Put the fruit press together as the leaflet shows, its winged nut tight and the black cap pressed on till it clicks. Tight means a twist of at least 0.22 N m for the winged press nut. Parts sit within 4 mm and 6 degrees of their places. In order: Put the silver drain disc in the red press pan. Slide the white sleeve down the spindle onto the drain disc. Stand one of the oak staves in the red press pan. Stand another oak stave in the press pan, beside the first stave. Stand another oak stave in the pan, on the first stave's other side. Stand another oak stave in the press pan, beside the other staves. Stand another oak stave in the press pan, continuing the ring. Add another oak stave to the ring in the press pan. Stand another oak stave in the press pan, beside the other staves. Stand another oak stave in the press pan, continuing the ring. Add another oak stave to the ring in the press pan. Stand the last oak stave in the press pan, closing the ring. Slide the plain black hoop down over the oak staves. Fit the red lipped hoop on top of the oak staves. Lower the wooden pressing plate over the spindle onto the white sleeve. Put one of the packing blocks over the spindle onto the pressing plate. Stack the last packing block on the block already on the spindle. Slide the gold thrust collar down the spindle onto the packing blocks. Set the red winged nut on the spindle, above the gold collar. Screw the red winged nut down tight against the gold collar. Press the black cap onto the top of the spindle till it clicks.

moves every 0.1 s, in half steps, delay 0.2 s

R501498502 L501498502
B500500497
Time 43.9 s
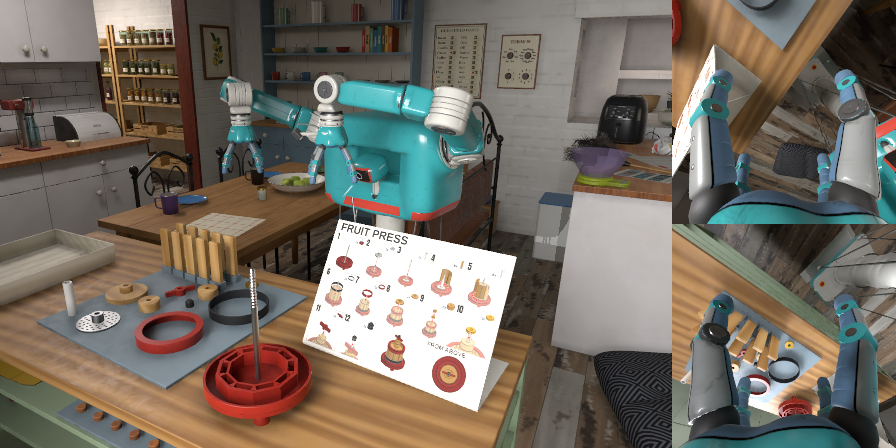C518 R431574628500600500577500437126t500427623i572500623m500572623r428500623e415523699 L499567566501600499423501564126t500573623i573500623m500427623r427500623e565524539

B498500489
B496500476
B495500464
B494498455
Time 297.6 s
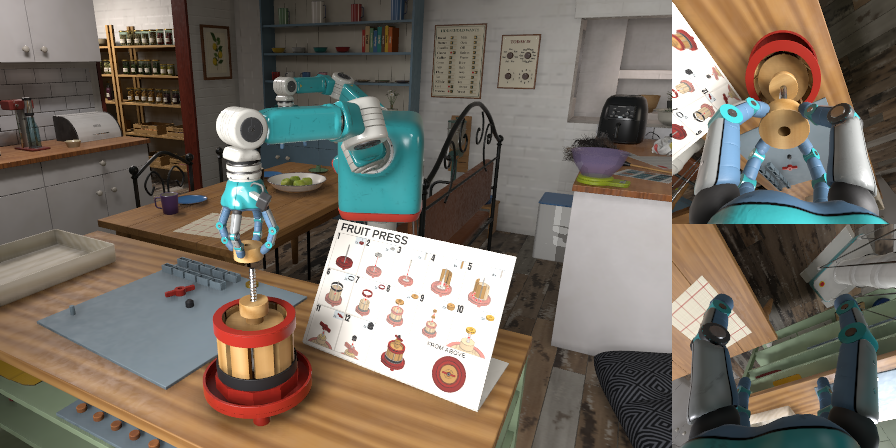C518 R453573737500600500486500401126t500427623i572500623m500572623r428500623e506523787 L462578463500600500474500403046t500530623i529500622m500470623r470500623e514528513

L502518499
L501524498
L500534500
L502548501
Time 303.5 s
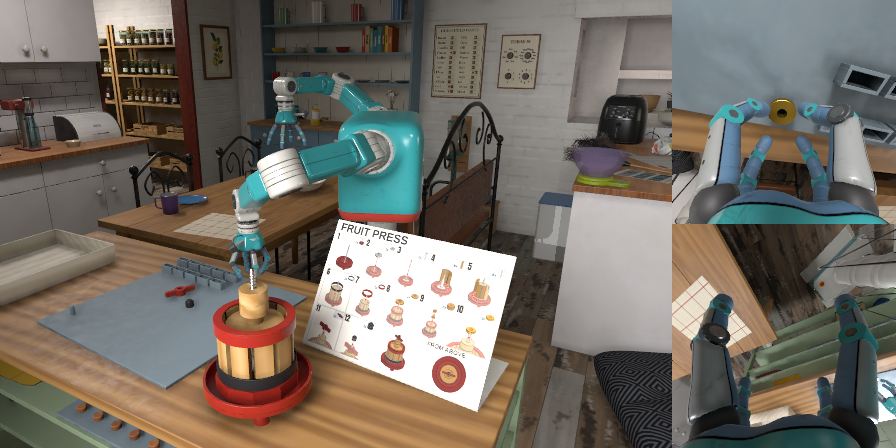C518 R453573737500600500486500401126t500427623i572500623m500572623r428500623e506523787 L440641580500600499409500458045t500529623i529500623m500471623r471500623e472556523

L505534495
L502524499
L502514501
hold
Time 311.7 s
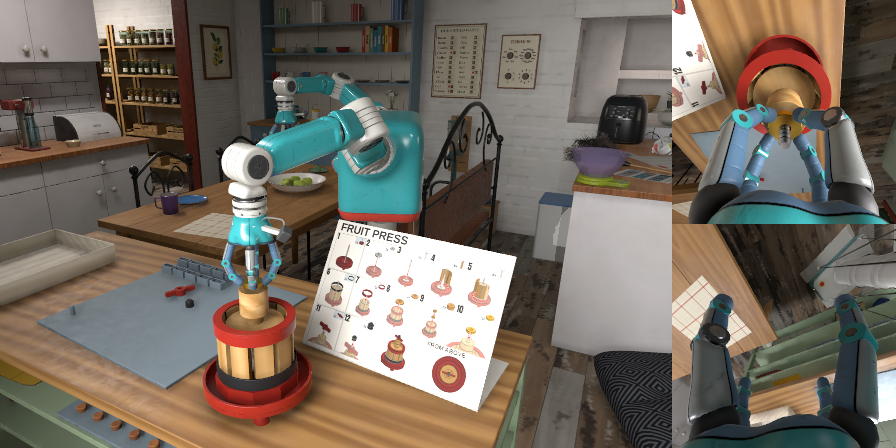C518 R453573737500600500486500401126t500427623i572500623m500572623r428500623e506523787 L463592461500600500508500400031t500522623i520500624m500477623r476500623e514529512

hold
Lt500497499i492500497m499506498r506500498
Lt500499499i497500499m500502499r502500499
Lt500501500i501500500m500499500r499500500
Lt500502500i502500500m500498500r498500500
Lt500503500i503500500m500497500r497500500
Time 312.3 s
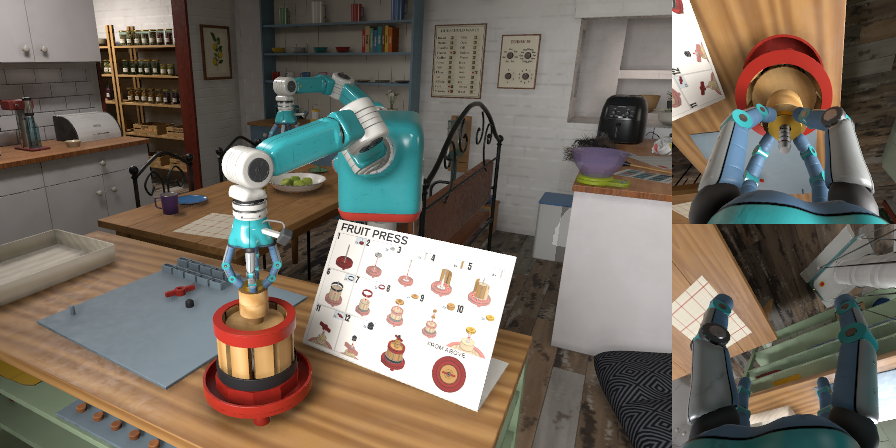C518 R453573737500600500486500401126t500427623i572500623m500572623r428500623e506523787 L463593461500600500508500400032t500522623i520500624m500477623r475500623e514529512

Lt500505500i504500500m500496500r496500500
Lt500505500i508500499m500495500r496500500
Lm500497500r498500500
Lt500502500
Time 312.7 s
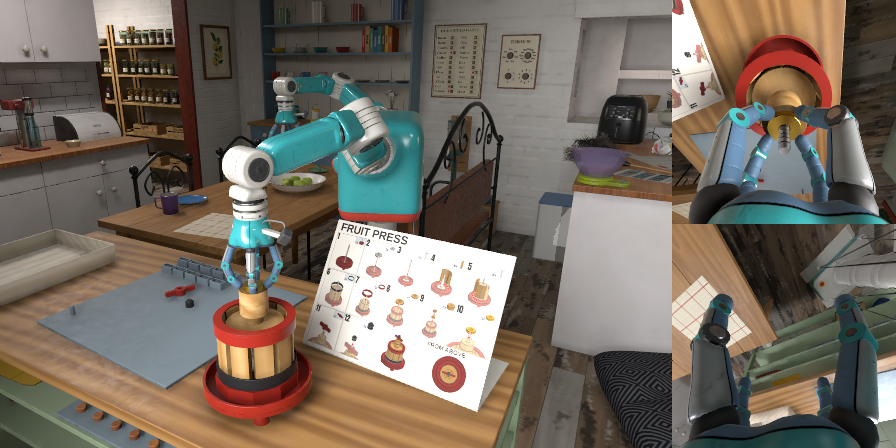C518 R453573737500600500486500401126t500427623i572500623m500572623r428500623e506523787 L463593461500600500509500400040t500526623i524500624m500473623r471500623e514529512

hold
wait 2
L500494500
L500470500
L499444504t500497500i496500500m500504500r504500500
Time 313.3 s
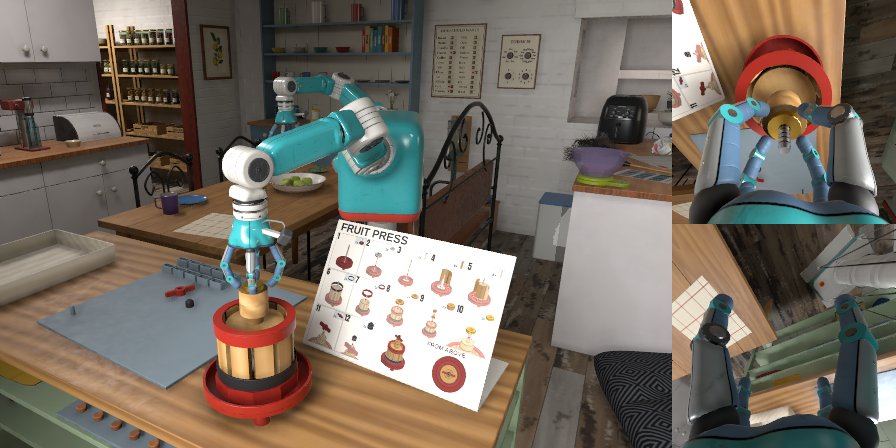C518 R453573737500600500486500401126t500427623i572500623m500572623r428500623e506523787 L463593461500600500509500400045t500529623i530500623m500470623r470500623e514529512

L490436520i494500498m500506498r506500498
L476446541t500487495i480500492m500520492r520500492
L459478563500504500500t500498500i496500499m500504499r504500499
L448510579t500490497i486500495m500514495r514500495
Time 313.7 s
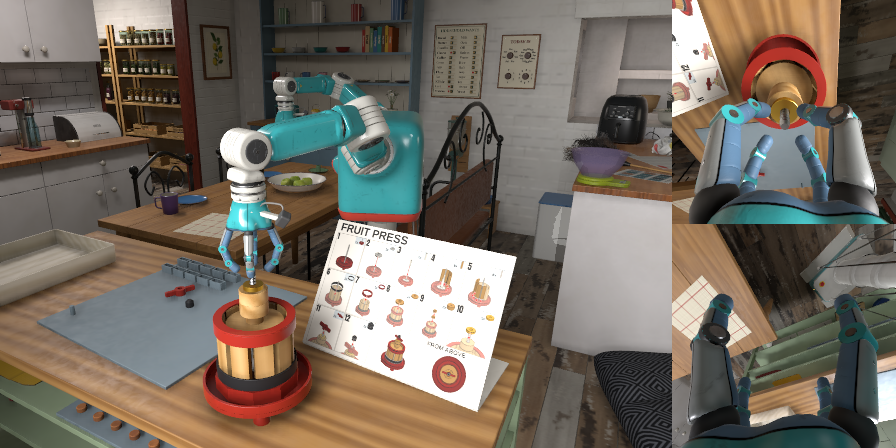C518 R453573737500600500486500401126t500427623i572500623m500572623r428500623e506523787 L462584463500600500508500400040t500527623i527500623m500473623r473500623e515527513

L442524587502504501500t500505503i508500504m500491504r492500504
L441526589502504501500t500505502
L441526589502504501500i510500504r490500504
L441528589502506501500
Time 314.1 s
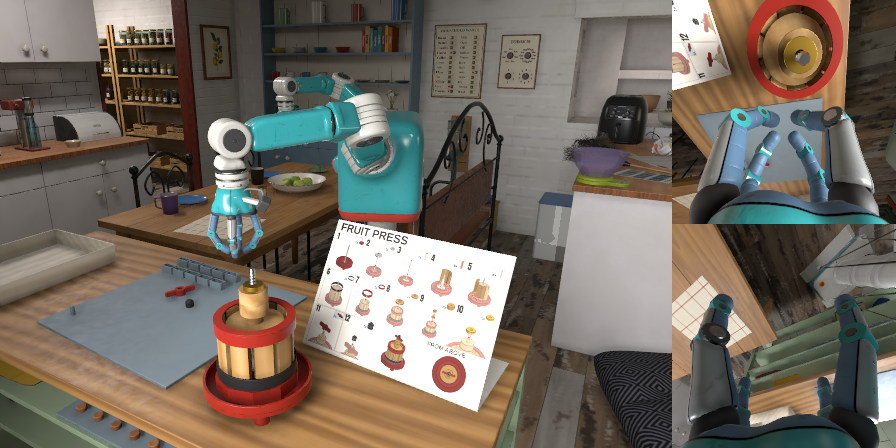C518 R453573737500600500486500401126t500427623i572500623m500572623r428500623e506523787 L452584479500600500506500400021t500519621i516500619m500485619r484500619e515526513

L444528588
L443528590500504500500
L443530590499504502500
L444534586500504500500
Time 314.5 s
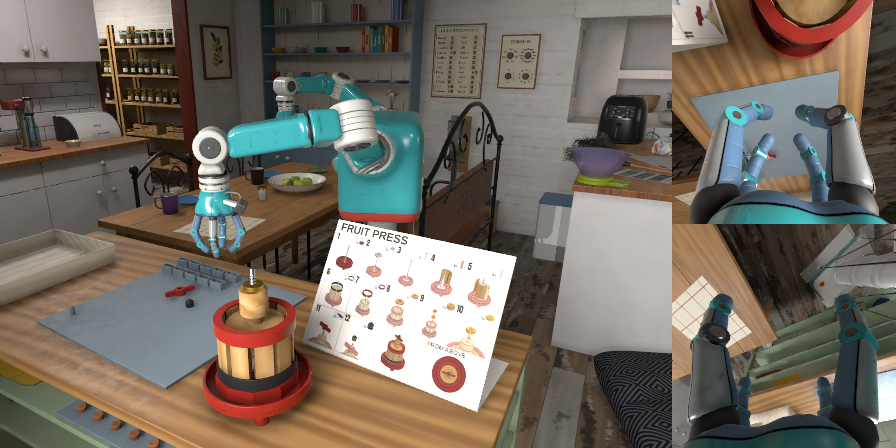C518 R453573737500600500486500401126t500427623i572500623m500572623r428500623e506523787 L440589495500600500503500400037t500526623i525500623m500475623r475500623e509529513

L445540582502504501500
L445546582502506501500e440526512
L448550581
L448550579499504502500
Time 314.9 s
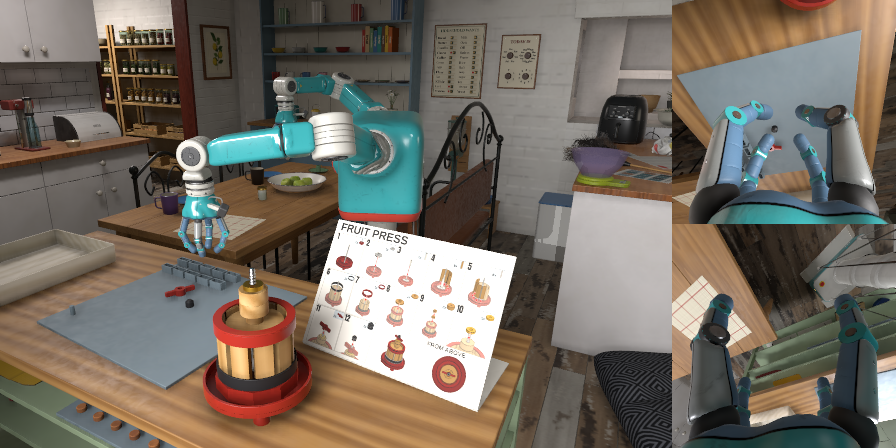C518 R453573737500600500486500401126t500427623i572500623m500572623r428500623e506523787 L428597514501600500500500400038t500526623i525500623m500474623r475500623e498535513

L451556578500506500500
L451556578
L451556578500504500500
L451556578499504502500
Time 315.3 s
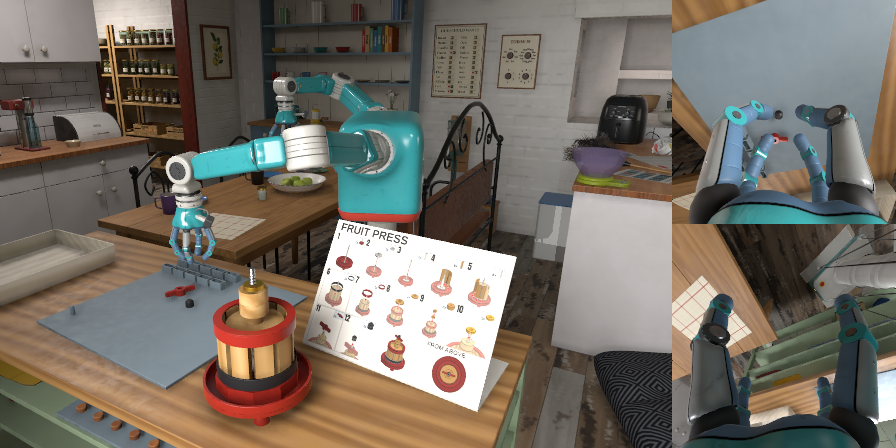C518 R453573737500600500486500401126t500427623i572500623m500572623r428500623e506523787 L414610534500600500495500400038t500526623i525500623m500474623r475500623e483542517

L451554578501504502500
L453554578502504501500
L451556578500504500500
L454558574500504500500
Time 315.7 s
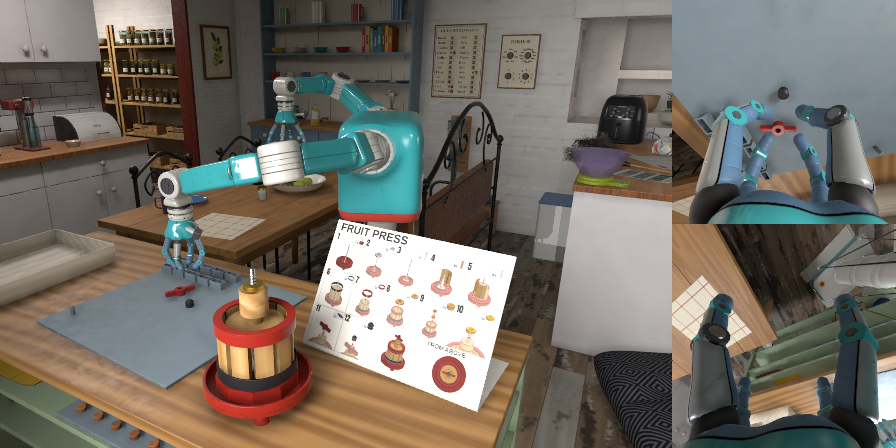C518 R453573737500600500486500401126t500427623i572500623m500572623r428500623e506523787 L404621548500600500493500400038t500526623i525500623m500474623r475500623e469551526

L469556551499504502500
L485552525
L496532507
L501510502
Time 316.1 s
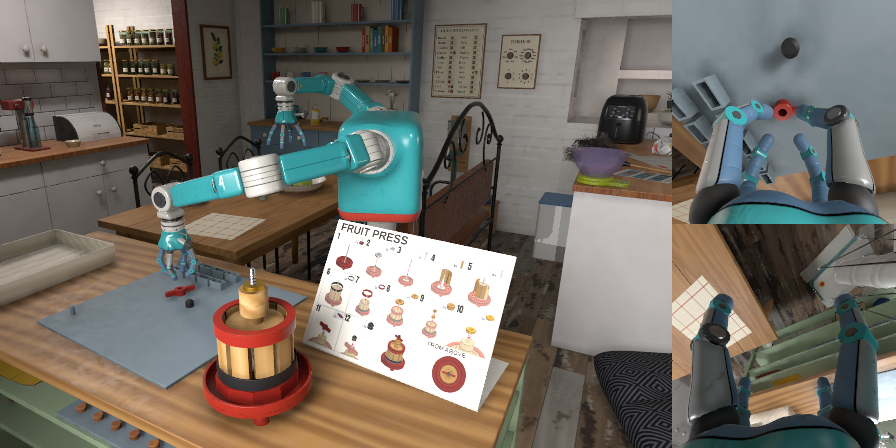C518 R453573737500600500486500401126t500427623i572500623m500572623r428500623e506523787 L394634564501600500490500401038t500526623i525500623m500474623r475500623e457561538

L502498501
hold
hold
hold
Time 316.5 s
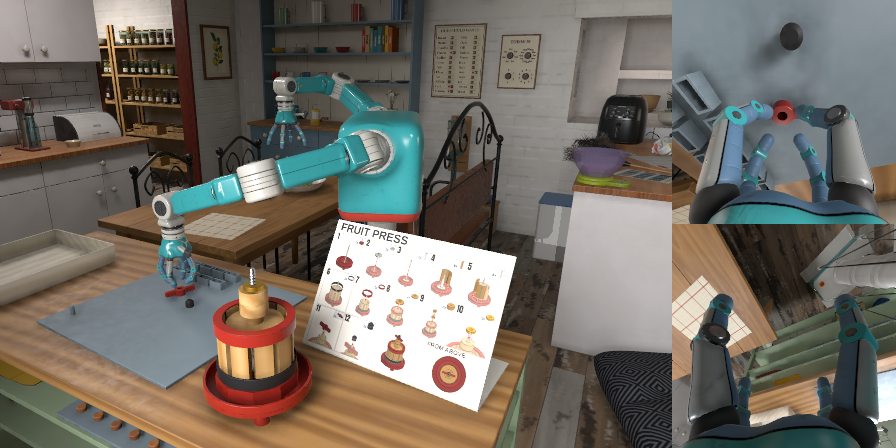C518 R453573737500600500486500401126t500427623i572500623m500572623r428500623e506523787 L392640566500600500489500401038t500526623i525500623m500474623r475500623e456564540

hold
L504514499500504500500
L508530500501506498500
L508532500
L504524501
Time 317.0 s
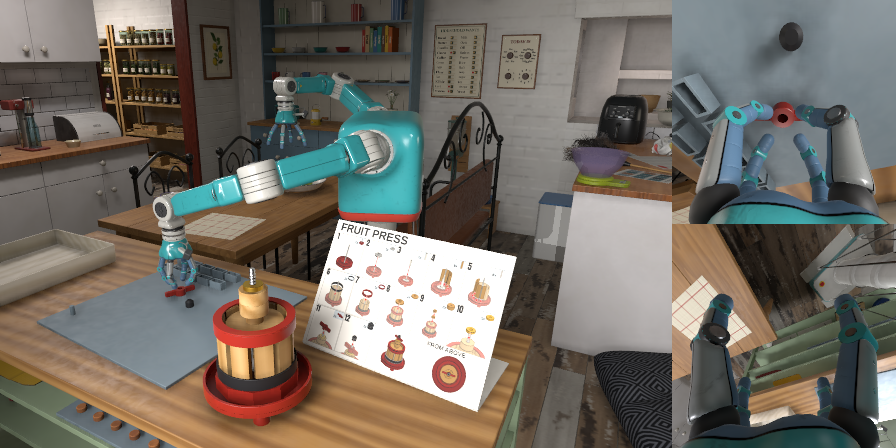C518 R453573737500600500486500401126t500427623i572500623m500572623r428500623e506523787 L392641566500600500488500401038t500526623i525500623m500474623r475500623e456564540

L502512499
hold
hold
Lt500496500i496500500m500504500r504500500
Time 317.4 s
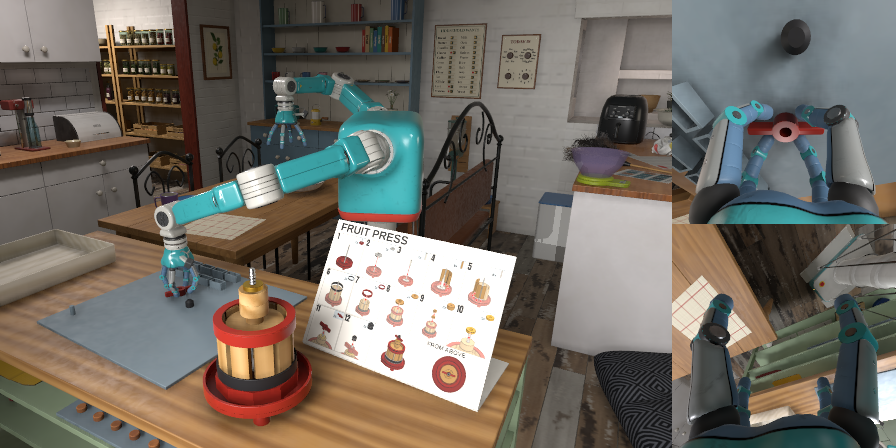C518 R453573737500600500486500401126t500427623i572500623m500572623r428500623e506523787 L393647566501600500486500401038t500526623i525500623m500474623r475500623e456568541

Lt500495500
Li495500500m500504500r505500500
Lt500495500i495500500m500505500r499500500
L502498501t500495500i495500500r499500500
Lt500495500i495500500m500500501
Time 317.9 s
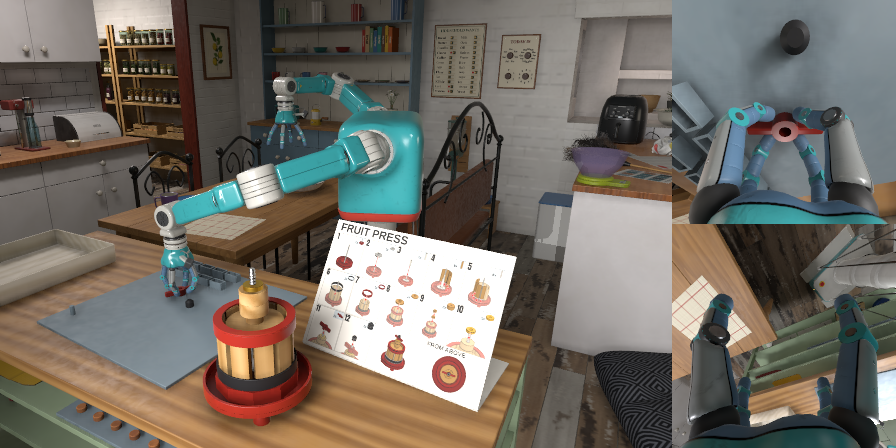C518 R453573737500600500486500401126t500427623i572500623m500572623r428500623e506523787 L393647566501600500486500401030t500522623i522500623m500478623r477500623e456568541

Lt500501500i495500500m500499500
Lt500501500i497500500
Lt500493497i492500496m500511495r510500496
Lt500487494i484500491m500519491r518500492
Lm500518492
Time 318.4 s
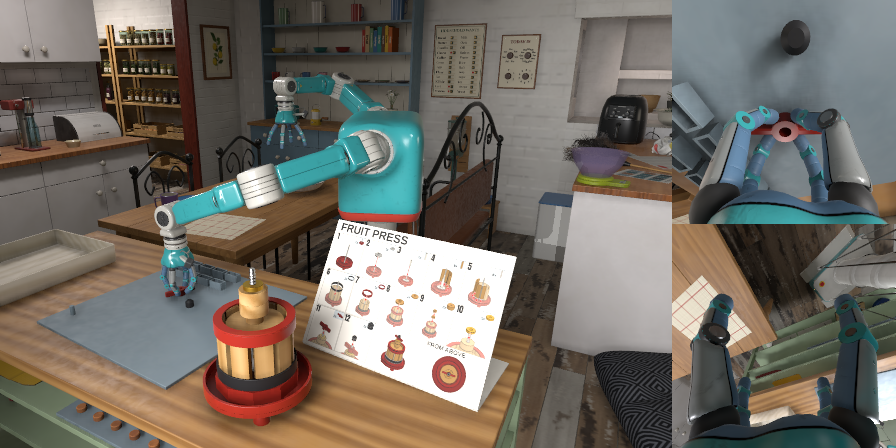C518 R453573737500600500486500401126t500427623i572500623m500572623r428500623e506523787 L393647566501600500487500401028t500519623i517500624m500478624r476500623e456568541

hold
hold
hold
L500492500
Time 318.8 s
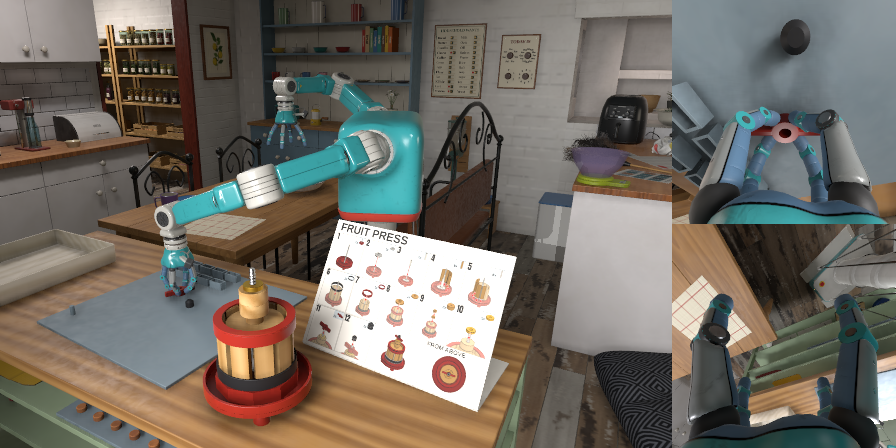C518 R453573737500600500486500401126t500427623i572500623m500572623r428500623e506523787 L393647566501600500486500401022t500516622i515500622m500480623r477500623e456568541

L500470500
L504446495
L521434469499506502500
L542434441500512500500t500489495m500518491r518500492
L553436422500516500500t500488494i483499491m500521490r520499491
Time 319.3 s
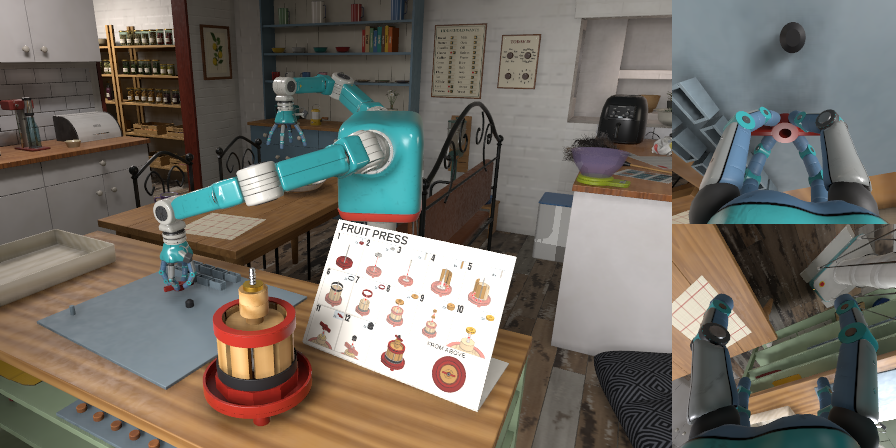C518 R453573737500600500486500401126t500427623i572500623m500572623r428500623e506523787 L393641566500600500486500401022t500516622i515500622m500480623r477500623e457565539

L557442418500516500500t500487493i481499489m500523488r522499489
L557446418500516500500t500486493i480499489r523499489
L557448418500516500500i481499489r523499489
L557446418500516500500i481499489m500524487r523499489
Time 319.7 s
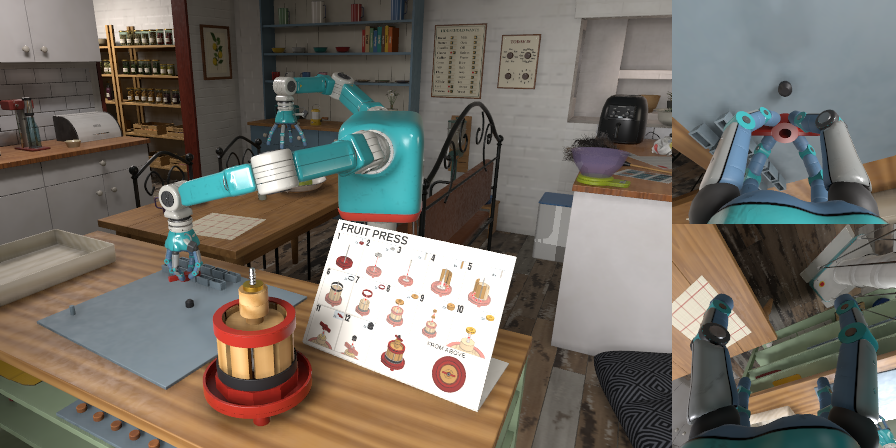C518 R453573737500600500486500401126t500427623i572500623m500572623r428500623e506523787 L404629551500600500476500403022t500516622i515500622m500480623r478500622e469555526

L557446416501516498500
L557446416501516498500
L557448418500516500500
L557448418500516500500
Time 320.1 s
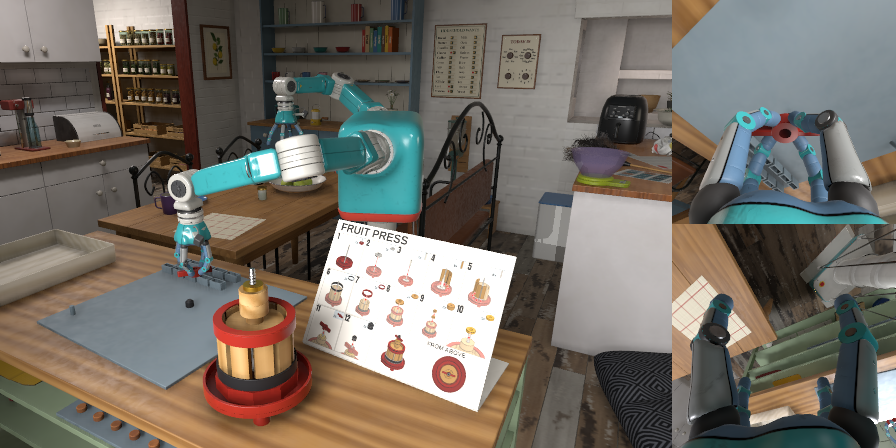C518 R453573737500600500486500401126t500427623i572500623m500572623r428500623e506523787 L416618533500600500465500406022t500516622i515500622m500480623r478500623e484545517

L557446416498516499500i481499489r523499488
L557446416498516499500i481499489r523499488
L555446416500516500500i481499489r523499488
L555446416500516500500i481499489r523499488
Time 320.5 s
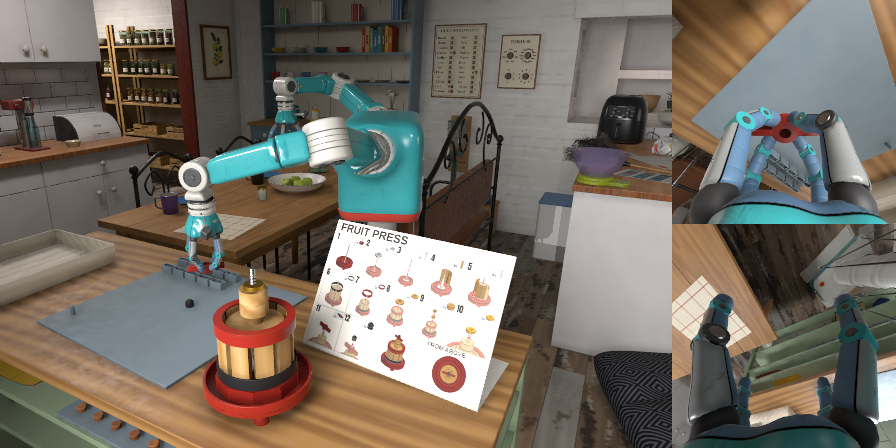C518 R453573737500600500486500401126t500427623i572500623m500572623r428500623e506523787 L427609518500600500455500411022t500516622i515500622m500480623r478500623e498536513

L557446416500516500500i482498489r523498488
L558448419501516498500i482498490r523498488
L557448418499516498500i482498490r523498488
L557446418498516499500i482498490r523498488e531490501
